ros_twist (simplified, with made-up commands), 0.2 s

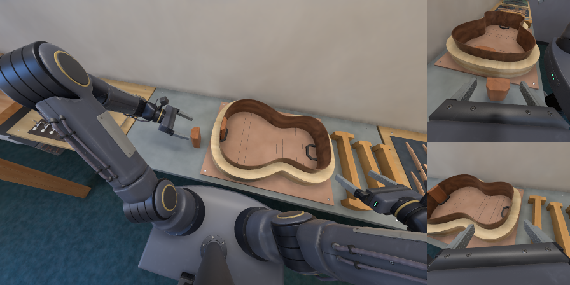R 289 -415 1051, 77 28 -58, 34 -94 0, 110. L 393 217 987, 14 -81 -57, -99 -17 0, 96. Base. Head 13 60. Camera 36 15 1534, 49 12 -87, 23 -97 0

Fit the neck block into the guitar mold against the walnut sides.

right_twist: {linear: {x: 0.000, y: 0.000, z: 0.000}, angular: {x: 0.00, y: 0.00, z: 0.00}}
right_gripper: {position: 0.110}
left_twist: {linear: {x: 0.001, y: -0.019, z: -0.048}, angular: {x: 0.00, y: 0.00, z: 0.00}}
left_gripper: {position: 0.096}
cmd_vel: {linear: {x: 0.000, y: 0.000}, angular: {z: 0.00}}
head: {pan: 0.00, tilt: 0.00}
